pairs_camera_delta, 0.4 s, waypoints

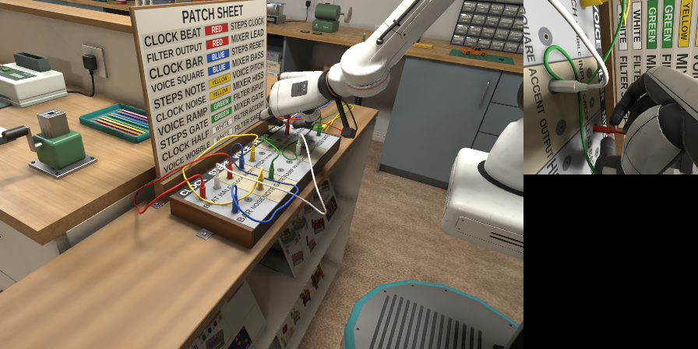R 69 -132 928, 1 25 97, -99 -10 4, 9, tips 25 45 155, 25 89 157, 9 62 105, -14 57 90, -31 56 80. Base. Camera 421, 6 -86 -51

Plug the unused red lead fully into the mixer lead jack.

position x=+0 y=-9 z=-18 rotation rx=+0.4 ry=-2.1 rz=+0.7 grip=-1 thumb thumb_x=+0 thumb_y=+1 thumb_z=+0 index index_x=+0 index_y=-1 index_z=+0 middle middle_x=+0 middle_y=+0 middle_z=+1 ring ring_x=+0 ring_y=+0 ring_z=+4 little little_x=+1 little_y=+0 little_z=+3 | base forward=+0 left=+0 turn_left=+0.0
